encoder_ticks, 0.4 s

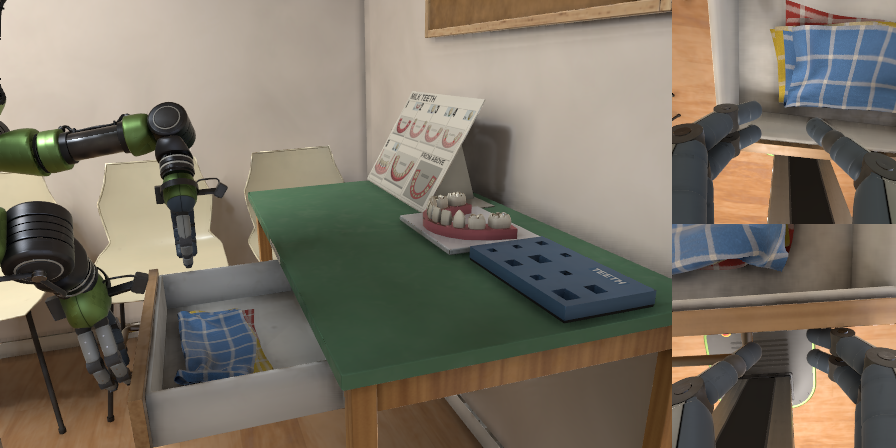R joints -19 -45 118 42 -56 84, 205 -124 739, 22 0 -97, 2 -100 0, 38, tips 0 -28 145, 12 27 146, -12 27 147. L joints -8 -23 121 39 -91 102, 310 121 811, -1 1 -100, 2 -100 -1, 38, tips 0 28 146, 12 -27 147, -12 -27 147. Torso joints 642. Base. Camera 333 -838 1147, 26 92 -30, 96 -28 -4
1835,1541,3390,2529,1408,3004,38,0,-28,145,12,27,146,-12,27,147,1963,1787,3425,2494,1012,3210,38,0,28,146,12,-27,147,-12,-27,147,642,0,0,2048

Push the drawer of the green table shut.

1868,1567,3368,2543,1427,2937,38,0,-28,145,12,27,146,-12,26,146,1963,1787,3424,2494,1012,3210,38,0,28,146,12,-26,146,-12,-26,147,642,0,0,2048
